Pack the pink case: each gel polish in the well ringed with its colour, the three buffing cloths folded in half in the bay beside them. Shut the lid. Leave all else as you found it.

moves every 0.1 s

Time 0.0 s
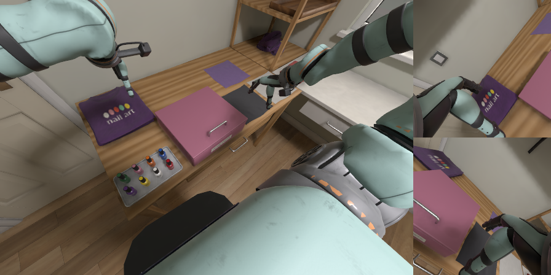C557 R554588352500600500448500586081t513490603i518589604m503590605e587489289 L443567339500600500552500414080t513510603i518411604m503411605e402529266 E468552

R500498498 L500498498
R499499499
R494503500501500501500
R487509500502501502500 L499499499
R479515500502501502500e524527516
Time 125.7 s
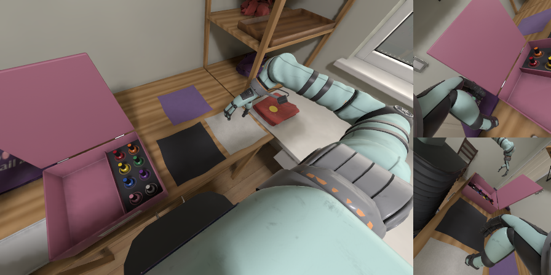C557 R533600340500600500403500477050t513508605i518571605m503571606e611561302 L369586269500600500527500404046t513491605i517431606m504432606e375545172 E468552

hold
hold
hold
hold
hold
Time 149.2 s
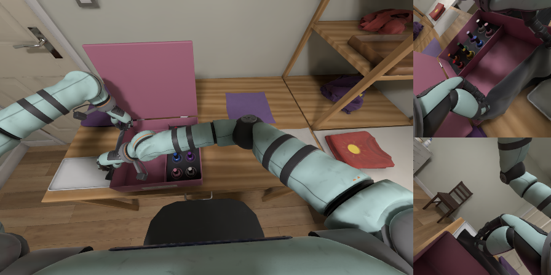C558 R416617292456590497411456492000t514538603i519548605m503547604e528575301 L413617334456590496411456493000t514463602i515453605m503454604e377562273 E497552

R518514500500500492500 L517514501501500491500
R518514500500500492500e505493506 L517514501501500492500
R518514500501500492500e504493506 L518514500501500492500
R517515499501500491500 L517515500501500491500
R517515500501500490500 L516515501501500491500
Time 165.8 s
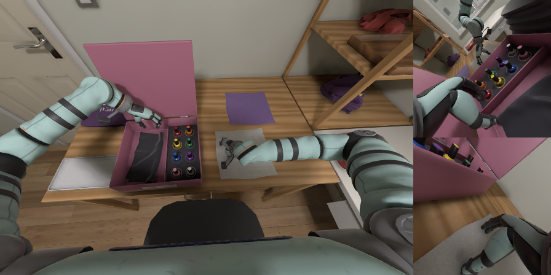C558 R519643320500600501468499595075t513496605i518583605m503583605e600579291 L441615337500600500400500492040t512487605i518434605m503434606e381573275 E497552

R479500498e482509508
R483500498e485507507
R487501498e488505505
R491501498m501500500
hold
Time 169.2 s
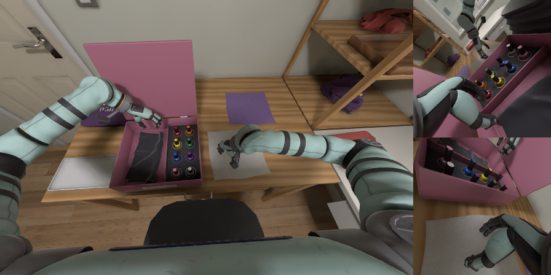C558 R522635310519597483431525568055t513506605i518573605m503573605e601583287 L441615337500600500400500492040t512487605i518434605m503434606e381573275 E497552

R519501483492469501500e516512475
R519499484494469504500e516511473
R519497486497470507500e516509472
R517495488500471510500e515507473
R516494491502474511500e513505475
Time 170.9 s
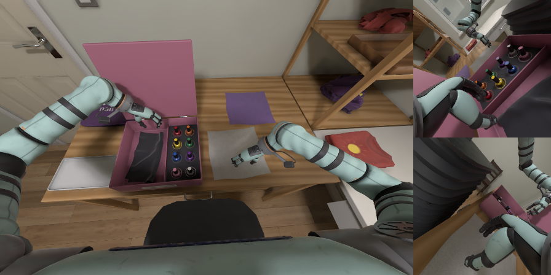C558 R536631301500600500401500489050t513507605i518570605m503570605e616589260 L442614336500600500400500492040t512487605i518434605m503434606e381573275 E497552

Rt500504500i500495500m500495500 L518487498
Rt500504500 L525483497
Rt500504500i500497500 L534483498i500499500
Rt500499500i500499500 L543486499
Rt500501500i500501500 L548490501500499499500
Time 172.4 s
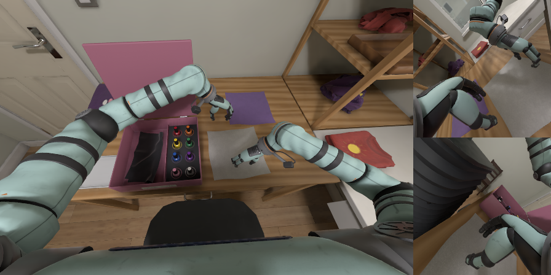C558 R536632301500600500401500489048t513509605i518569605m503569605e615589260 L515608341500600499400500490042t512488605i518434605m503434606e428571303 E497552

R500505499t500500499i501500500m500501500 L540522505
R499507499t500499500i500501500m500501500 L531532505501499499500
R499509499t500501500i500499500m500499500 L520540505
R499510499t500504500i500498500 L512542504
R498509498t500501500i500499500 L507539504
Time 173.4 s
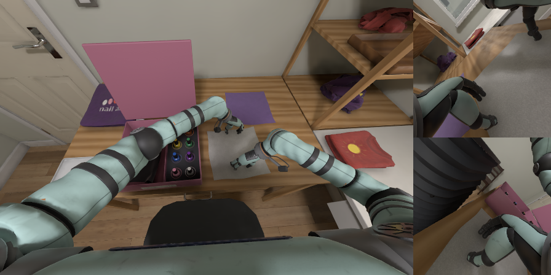C558 R536641301500600500401500489041t513513604i518567605m503567605e613594258 L532641345500600500401500489042t512488605i518434605m503434606e456582296 E497552

R499505499 L499507499
R499505499 L499505499e505497500
R499504499 L499503499e504496501
L499501499m500499500e503498500
hold
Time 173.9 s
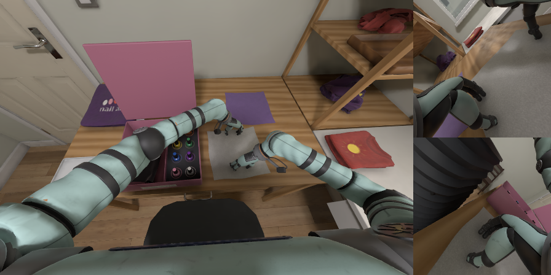C558 R536643301500600500401500489042t513512604i518566605m503566605e612595257 L532643346500600500401500489042t512488604i518434605m503434605e457582297 E497552

Lt501500500
Rt500501500
Ri500499500m500499500 Lt501499500i499501500m500500501
Rt500506500i500497500 Lt501494500i499503500m500501500
R500501500t501515498i500491499m500496499 Lt501485498i499509499m500504499
Rt502523495i499485497m500493498 L498501499t502477495i500514497m500507498
Rm500492499 Li500512498m500507499
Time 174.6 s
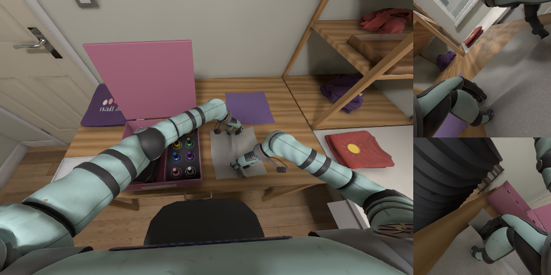C558 R536644301500600500401500489017t514528602i517555604m503561604e612595257 L532644346500600500401500489018t514472602i517444603m503440603e458582297 E497552

Rt500507499i500494499 Lt500492498i500506499m500505500
Rt499498502m500497501 Lt499502501i500501501
Rt499495502i500502501m500500501 Lt499505502i500498501m500500501
Rt499491502i500505502m500502501 L498500498t499509503i500495502m500498502
Rt499488502i500508502m500504501 Lt499512503i500493502m500496502
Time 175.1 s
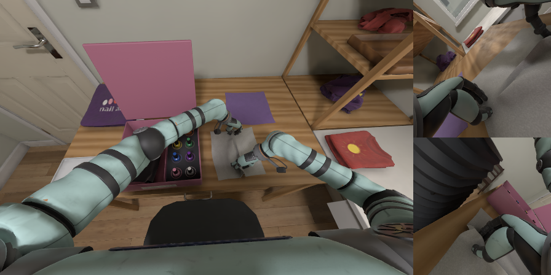C558 R536644301500600500401500489017t513527603i517554604m503558604e612595257 L532643346500600500401500489017t513474603i517446604m503443604e458582297 E497552

Rt499489502i501508502 Lt500511502i500492501m500496501
Rt500490501i501508501m500504501 Lt500510501i501492501m500495501
Rt500492501i501507501m500502501 Lt500508501i501494501
Ri500506501 Lt500507501i501495501m500497501
Rt500499501i500503501m500500501 Lt500502501i500498501m500499501
Rt500503500i500499500 Lt500496500i500502500m500501500
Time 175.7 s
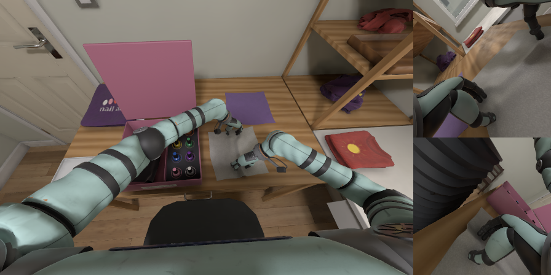C558 R536643301500600500401500489033t512516605i518561606m503561605e612595257 L532643346500600500401500489032t512483605i518439606m503438605e458582297 E497552

Rt501512498i500493499m500497499 Lt501488498i500507498m500503499
Rt502519495i499489497m500494498 Lt502481495i500512497m500506498
Rt502519495i499488497m500493498 L499502499
Rt502517494i500489496m500493498 Lt502483494i499510497m500506499
Rt501509497i500493498 Lt501490497
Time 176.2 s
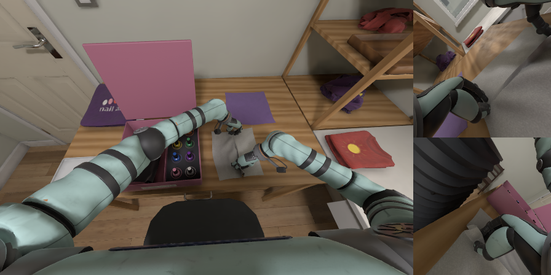C558 R536644301500600500401500489003t514536600i517549603m503554603e612595257 L532644346500600500401500489003t514464600i518451603m504445603e458582296 E497552

Rt500509497i500493498m500496500 Lt500491497i499507498m500505500
Ri500492498m500496500 Lt500494498i500506499m500504500
Rt500510496i500491497m500495499 Lt501493497i500508498m500505500
Rt501511496i499489497m500495499 Lt501492497i500509497m500505499
Rt501512495m500495498 Lt501491496
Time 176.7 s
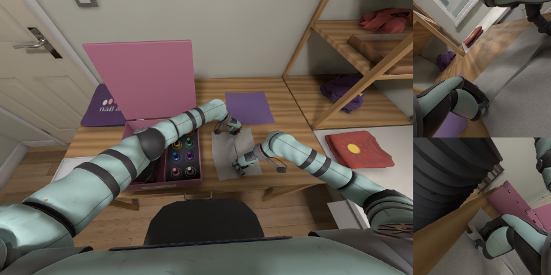C558 R536644301500600500401500489000t515537601i518549604m503551604e612595257 L532644346500600500401500489000t514460600i517454603m503451603e458582296 E497552

Ri499488496 Lt501490496i500509497m500504499
Rt501513494i500487495m501494498
Lt501490496i499510496m500504499
Rt501514494 Lt501489495i499510496
Li499511496m501504499
Ri499487495
Rm500494498 Lt502488494m500505498
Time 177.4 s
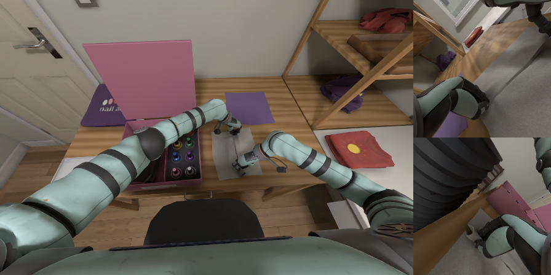C558 R536643301500600500401500489000t515537602i518549605m504549604e612595257 L532644346500600500401500489000t513460600i518455604m503453603e458582297 E497552

Rt501515493 Li499511495m500505498
Ri499486494
hold
R499499499 L498499498t502487494
R499497499 L498497498
R500493499 L499493499i499512495
R499490499 L499489499m500505498e497493504
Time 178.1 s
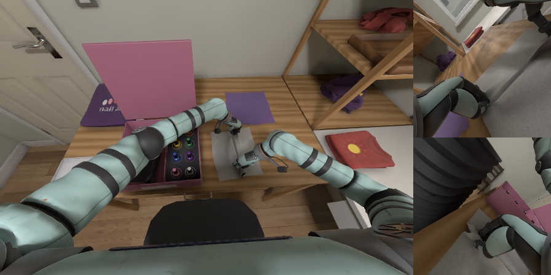C558 R536642301500600500401500490000t515537602i518549605m504549604e612594257 L532642345500600500401500489000t514459601i519455604m504453604e457582296 E497552

R499487499 L499486498e495492505
R499484499 L499484498500501500500t502487494e495494505
R499482498 L499482499e495494505
R499480499 L499479499m501505498e494492505
R498476499500501500500 L499476499
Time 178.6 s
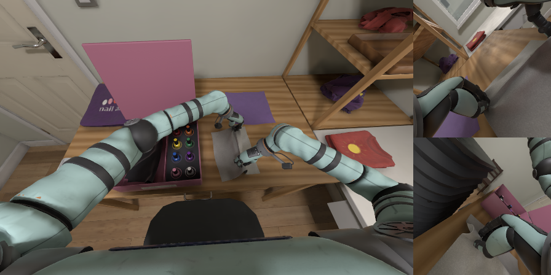C558 R536633301500600500401500490000t515537602i518549605m504548604e615590260 L532633345500600500401500490000t513458601i519455604m504454604e453577300 E497552

R499474499e504490506 L499474499i497513494
R499473499 L500472498500501500500t502487493
R498473499 L499472498
R498472499 L500472499m500505498
R499473499500501500500 L500472499
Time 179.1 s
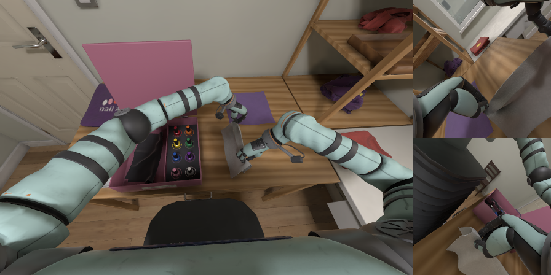C558 R536618301500600500400500491000t515537602i518549605m504548604e617583264 L532618345500600500400500491000t513459601i514453605m504454604e449571303 E497552

R499474499 L499473499500501499500
R499475499 L499475499
R499478499 L499478499
R499482499 L499482499
R499488499 L500488499
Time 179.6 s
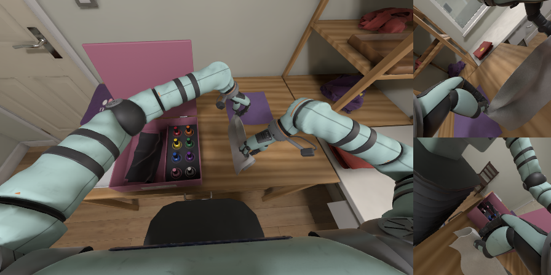C558 R536607301500600500400500491000t515537602i518549605m504548604e620574268 L532607346500600500400500491000t513459601i514453605m504455604e448565305 E497552

hold
L499498498
hold
hold
hold
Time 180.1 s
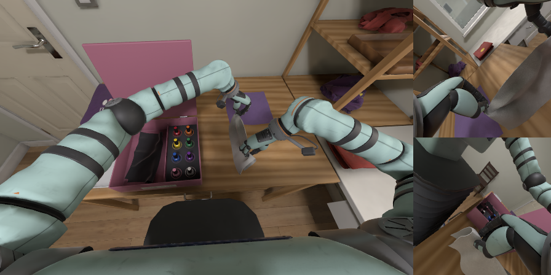C558 R536606301500600500400500491000t515537602i518549605m504548604e620574268 L532607345500600500400500492000t513459601i514453605m504455604e448565305 E497552

hold
R497498499 L497498499
R497498499500501500500
hold
R499499499500500500500
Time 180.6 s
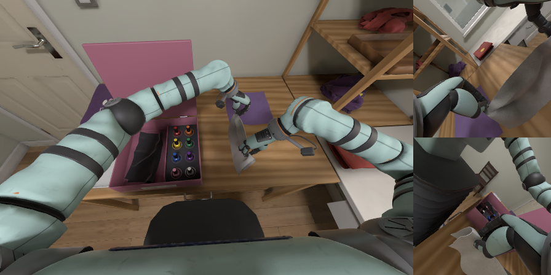C558 R535606301500600500400500492000t515537602i518549605m504548604e619574269 L532606345500600500400500492000t513459601i514453605m504455604e447565305 E497552

hold
hold
hold
hold
hold
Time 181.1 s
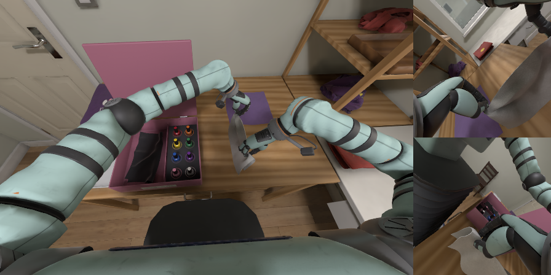C558 R535606301500600500400500492000t515537602i518549605m504548604e619574269 L532606345500600500400500491000t513459601i514453605m504455604e447565305 E497552

hold
hold
hold
hold
hold
hold
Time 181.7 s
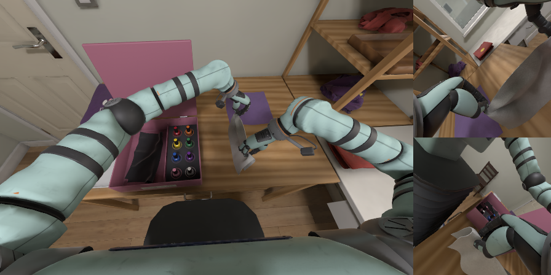C558 R535606301500600500400500492000t515537602i518549605m504548604e619574269 L532606345500600500400500491000t513459601i514453605m504455604e447565305 E497552

hold
hold
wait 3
R498494498 L497495498
R496490498 L495490498
R494486499e497498508 L493485499
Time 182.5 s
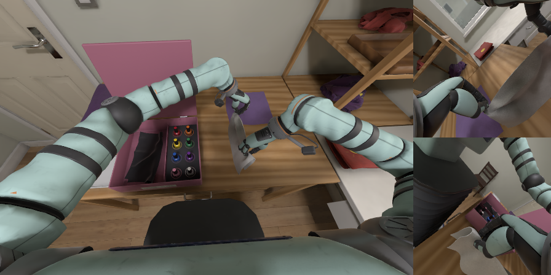C558 R534604301500600500400500492000t515537602i518549605m504548604e619573270 L530604345500600500400500491000t513459601i514453605m504455604e446564306 E497552

R492482499 L492481498
R488477498 L489477498
R484474498 L485474498
R477474497 L477474497
R470476497500500501500 L469476496500501501500
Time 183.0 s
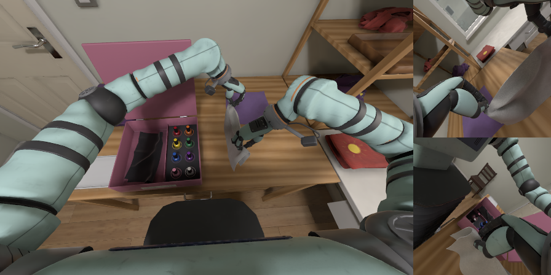C558 R525591300500600500400500492000t515537602i518549605m504548604e615568280 L522591345500600500400500492000t513459601i514453605m504455604e438558308 E497552

R466484496500500503500 L465484496499501504500
R464491495499500506500 L464491496499500506500
R463495495499500507500e472517518 L463495495499500506500
R462498495500500506500e469518518 L462498495499500505500
R461499495500500505500e468516518 L461499495499500505500
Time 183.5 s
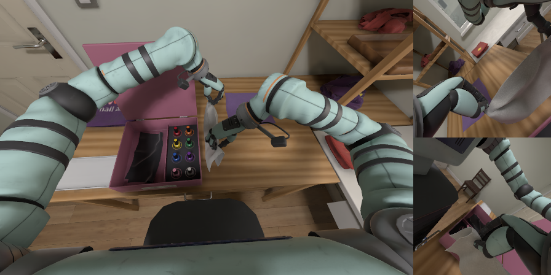C558 R505589298491600499401491492000t515537602i518549605m504549604e600572293 L501589343491600500401491492000t513459601i514453605m504454604e422555306 E497552

R460499494500500505500e467515516 L460499494499500505500
R460498495500500505500e466514514 L460499495499500505500
R461499495500500505500 L461499495499500505500
R462499495500500506500 L461499495499500505500
R462498495500500506500 L462498495499500505500
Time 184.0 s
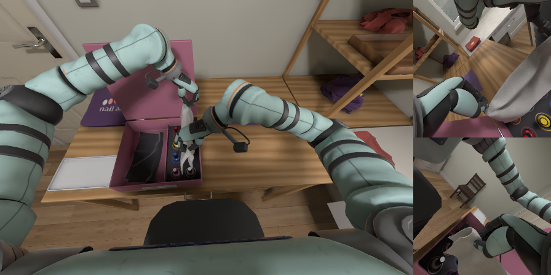C558 R483588296482598498402482492000t515537602i518549605m504549604e582579301 L480589341482598499402482492000t513459601i514453605m504454604e407552301 E497552

R462499495500501505500 L461499495499500506500
R461499495500501505500e465513502 L461499495499500506500
R461499495500500506500e465514499 L462499495499500505500
R462499495500500506500e466512498 L462498495500500505500
R463499495500500505500e467510497 L462498495500500505500
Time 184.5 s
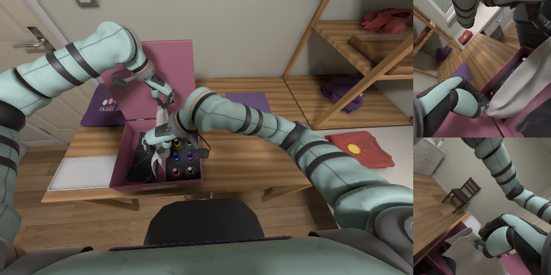C558 R461588294473596497404473492000t515537602i518549605m504549604e562584303 L458589339473596498404473492000t513459601i514453605m504454604e394549294 E497552

R463499496500500505500 L462499495499501505500
R462499496500501506500e470503497 L463498495499500505500
R462499495500501506500e474494501 L463498495499500505500
R463499495500500505500e476487505 L462499495499500506500
R463499496500500506500e474490501 L462499495500500506500
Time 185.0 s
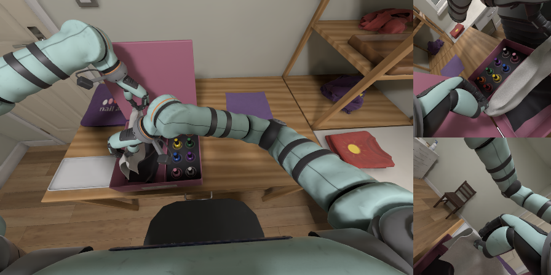C558 R439588292465594497407465492000t515537602i518549605m504549604e546582303 L436589337464593497407464493000t513459601i514453605m504454604e384546285 E497552

R463499497500500506500 L463499495500500505500
R463498497500501506500 L463498495499500505500
R463499496500501506500 L463498495499500505500
R463499495500500506500e473489495 L463498495500500505500
R464500496500500507500e477481500 L464499495500500507500
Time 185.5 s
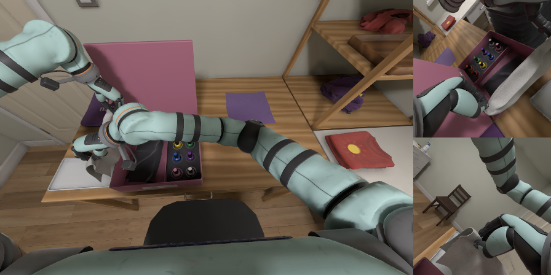C558 R418589290456589496411455492000t515537602i518549605m504549604e530579300 L414589335456590497411456493000t513459601i514453605m504454604e376543276 E497552

R467502497500501508500e478482499 L467501495499500508500
R470509497e478484497 L469510496
R474518498e478484495 L473518497500500502500
R483524499500500501500e485487497 L484524497
R494526500e493491499 L494526498
